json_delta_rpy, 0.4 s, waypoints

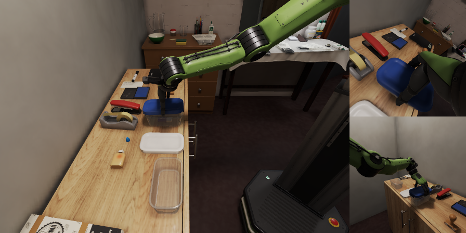R 434 -593 890, 12 -4 -99, -59 -81 -4, 96, tips 15 -13 122, 21 103 125, 4 97 125, -12 96 121. Camera 795 -100 1327, -51 -58 -64, -74 67 -3

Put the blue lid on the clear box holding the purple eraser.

{"arm": {"position": {"x": -0.8, "y": 0.6, "z": -1.9}, "rotation": {"roll": -0.8, "pitch": -1.2, "yaw": -0.2}, "grip": 0.87, "thumb": {"thumb_x": 0.1, "thumb_y": 12.5, "thumb_z": 3.1}, "index": {"index_x": -0.3, "index_y": -4.7, "index_z": 1.2}, "middle": {"middle_x": 0.1, "middle_y": -4.5, "middle_z": 0.1}, "ring": {"ring_x": 0.0, "ring_y": 0.2, "ring_z": 0.0}}}
